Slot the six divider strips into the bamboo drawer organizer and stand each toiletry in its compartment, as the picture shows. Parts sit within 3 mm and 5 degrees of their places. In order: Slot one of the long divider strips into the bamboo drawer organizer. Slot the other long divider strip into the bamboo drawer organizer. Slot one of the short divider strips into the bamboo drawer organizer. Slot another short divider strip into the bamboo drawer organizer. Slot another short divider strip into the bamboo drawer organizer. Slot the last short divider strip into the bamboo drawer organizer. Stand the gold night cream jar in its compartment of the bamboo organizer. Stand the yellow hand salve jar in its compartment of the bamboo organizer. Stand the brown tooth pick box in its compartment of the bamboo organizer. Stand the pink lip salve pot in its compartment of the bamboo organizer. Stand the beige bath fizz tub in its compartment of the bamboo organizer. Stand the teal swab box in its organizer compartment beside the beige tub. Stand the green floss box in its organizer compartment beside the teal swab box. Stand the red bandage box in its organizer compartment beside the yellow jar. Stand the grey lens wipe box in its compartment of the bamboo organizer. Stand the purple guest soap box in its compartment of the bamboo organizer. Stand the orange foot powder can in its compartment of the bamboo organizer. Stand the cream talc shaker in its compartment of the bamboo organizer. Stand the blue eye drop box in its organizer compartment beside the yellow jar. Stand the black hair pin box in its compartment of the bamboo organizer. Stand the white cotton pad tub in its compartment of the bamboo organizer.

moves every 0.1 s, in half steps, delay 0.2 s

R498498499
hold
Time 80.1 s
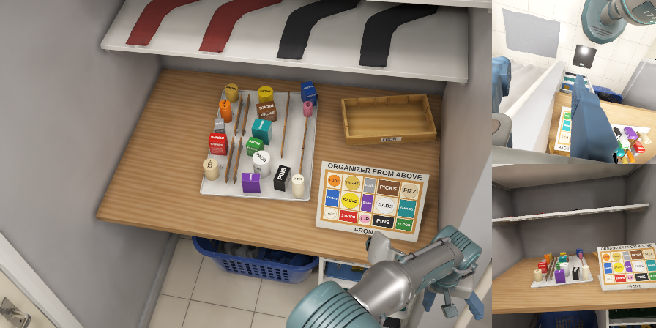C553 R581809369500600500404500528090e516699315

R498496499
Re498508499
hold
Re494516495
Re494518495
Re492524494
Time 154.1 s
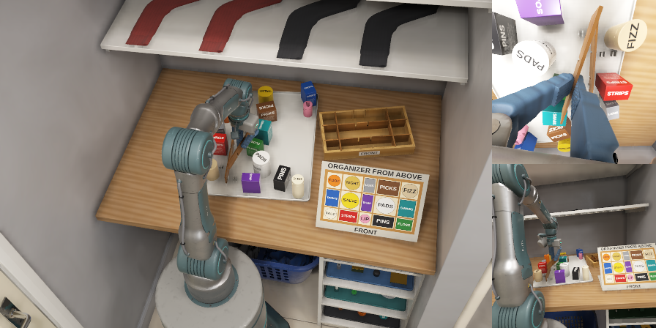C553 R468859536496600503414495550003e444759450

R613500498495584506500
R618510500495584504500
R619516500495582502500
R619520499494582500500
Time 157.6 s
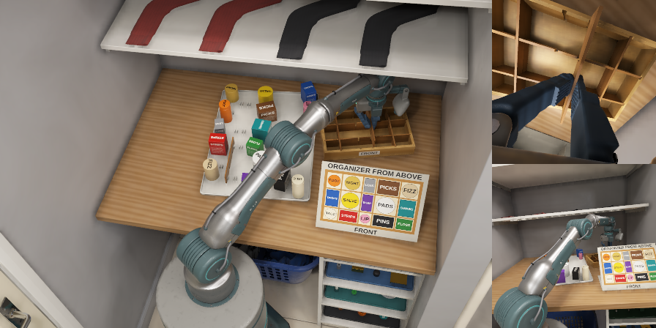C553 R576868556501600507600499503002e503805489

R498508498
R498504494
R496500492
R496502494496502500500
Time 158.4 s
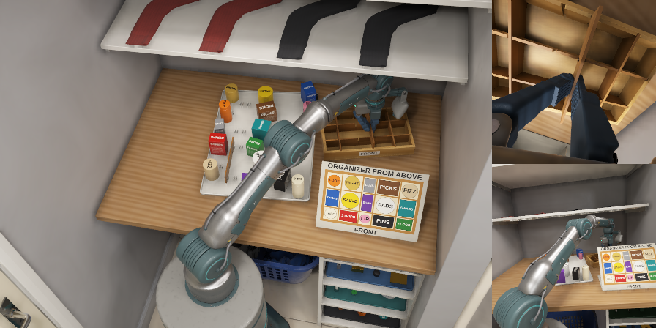C553 R576872555502600504600498503003e503805490

R496508498496500500500
R496508498
R498508498
R496508500
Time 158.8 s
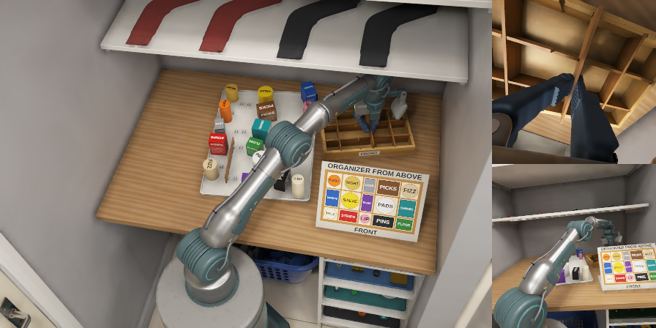C553 R576874555502600501600498503002e504807491

R496508500
R496510498
R498510498
R498510498498500500500
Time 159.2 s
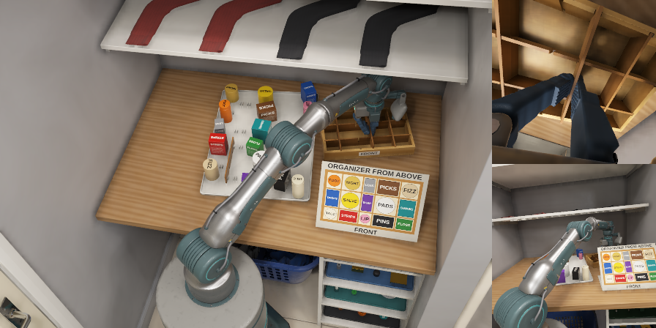C553 R576876555502600501600498503002e504808492

R498508500
R496508500
R496506498
hold
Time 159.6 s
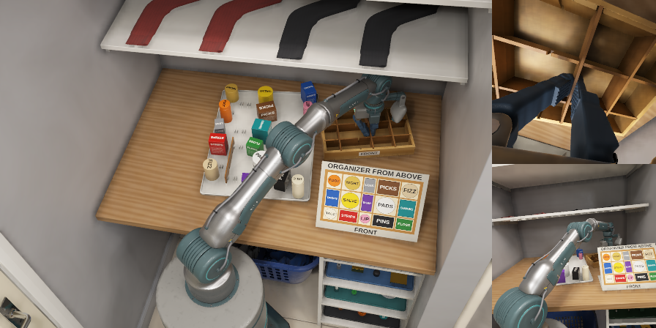C553 R576879556502600500600498503002e504809492

hold
R498496498
hold
hold
hold
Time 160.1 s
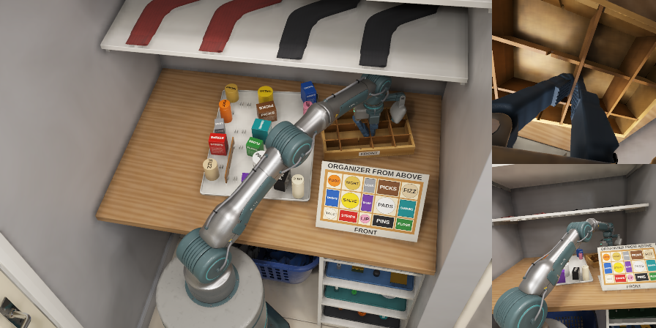C553 R576879556502600500600498503002e504809492

R496498498500500500510
R496498498500500500506
hold
hold
R498496498
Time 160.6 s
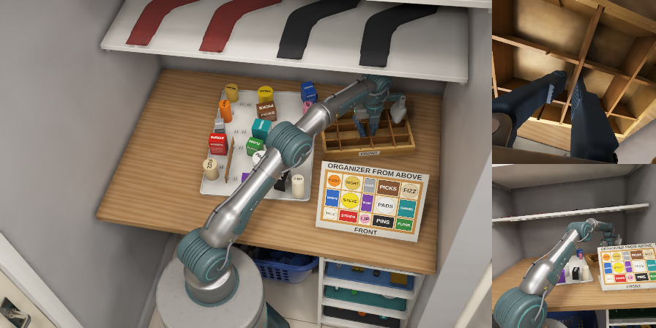C553 R576879555502600500600498503016e504809492

R500494500
R500490500
R500478498
R498464496500498498500
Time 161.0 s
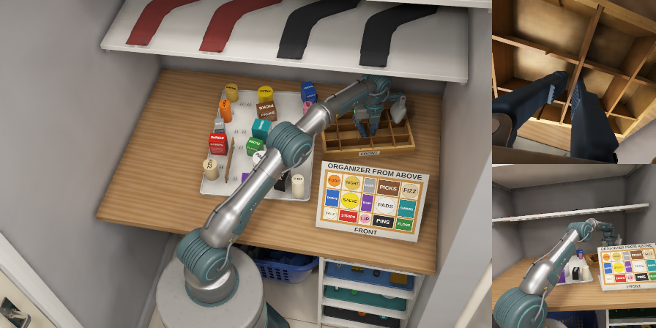C553 R576879556502600500600498503012e504809492

R498458496500494498500
R494462496500486498500
R490472492500470496500
R481478489498454494500
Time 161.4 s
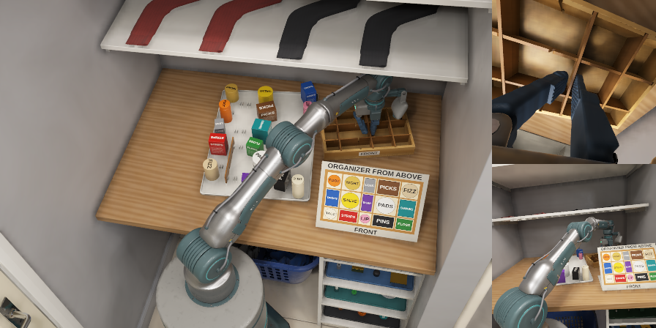C553 R576873555502600500600498505012e504808492

R460484484499442494500
R440492484499436494500
R417496482499432496500
R401498484496430498500
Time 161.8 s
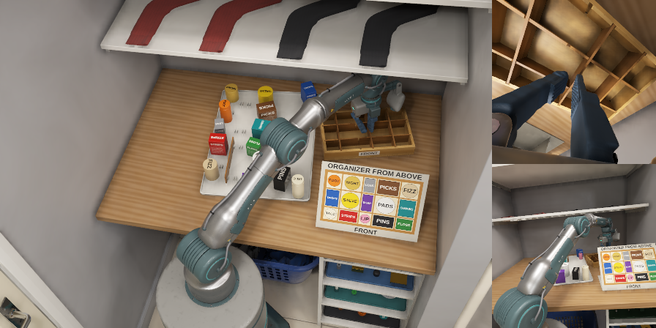C553 R573869554505600501594495534012e499800489

R388496483496426500500
R378492483496424499500
R374486482496424498500
R372484485494426499500
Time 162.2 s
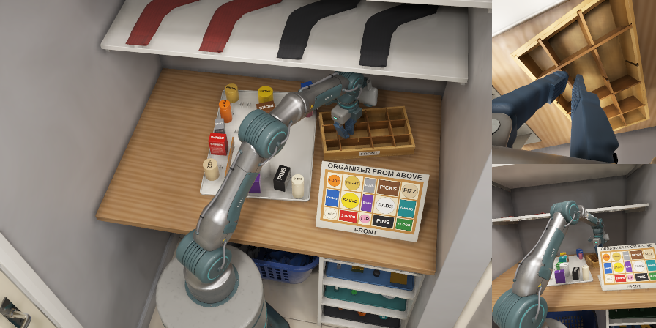C553 R554869551507600502565494576012e485783482

R372482484495426498500
R371482485496426499500
R369482484496426499500
R371482487496426498500
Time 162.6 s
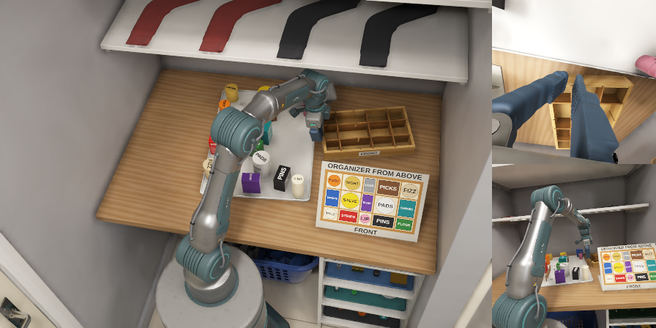C553 R527867548508600503516496599012e468771474

R371484485498426498500
R370486482499424498500
R372488481499424497500
R373492480501424498500
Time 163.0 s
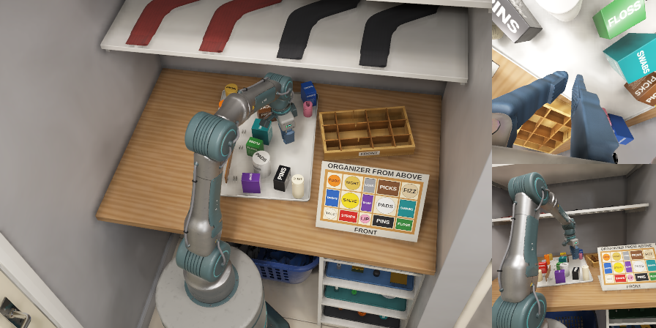C553 R501864545509599505463499593012e454763464

R376498479504424498500
R379502478504424499500
R390504481504430499500
R407506486504440500500
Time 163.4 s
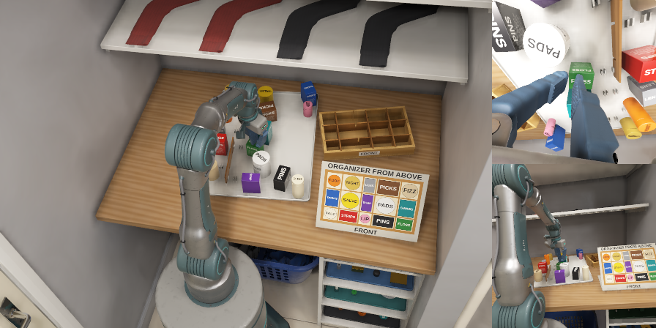C553 R474863541509599511419501559012e444759451

R431508492504456500500
R453512496503472503500
R477518498501486504500
R494520499
